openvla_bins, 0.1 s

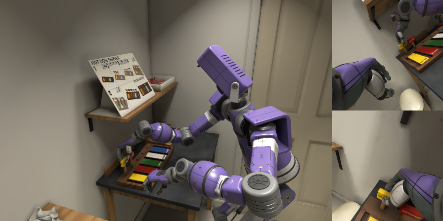R -239 283 1187, -9 99 6, -97 -10 24, 9, tips 15 33 124, 21 57 126, 4 57 125, -13 55 122. L -50 353 935, -22 87 43, 89 36 -29, 25, tips 15 -27 124, 21 -67 125, 4 -67 126, -13 -67 122. Base. Camera 792, -2 -94 -34

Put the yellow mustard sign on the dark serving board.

128 129 128 128 128 128 0 128 128 128 128 128 128 128 128 128 128 128 128 128 128 128 128 128 128 67 128 128 128 128 128 128 128 128 128 128 128 128 128 128 128
